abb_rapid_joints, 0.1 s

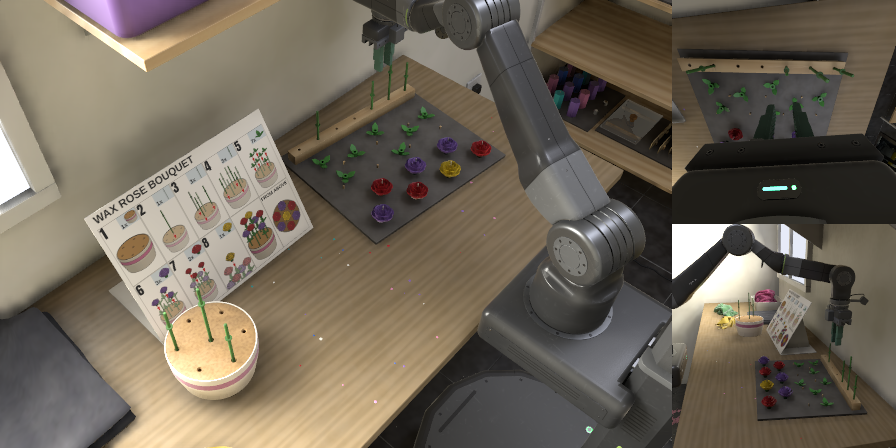R joints 14 61 38 0 81 -14, 727 -226 1022, 0 1 -100, 0 -100 -1, 24. Torso joints 525. Base. Camera -121 824 1988, 45 -47 -76, -72 -69 0
MoveAbsJ [13.5,61.2,38.3,0.3,80.6,-13.6], vmax, fine, tool0;
g_MoveTo 24.1;
Set_torso [525.3];
Set_base [0.0,0.0,0.0];

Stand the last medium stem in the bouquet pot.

MoveAbsJ [16.7,67.4,26.2,0.1,86.3,-16.8], vmax, fine, tool0;
Set_base [0.1,0.0,0.0];
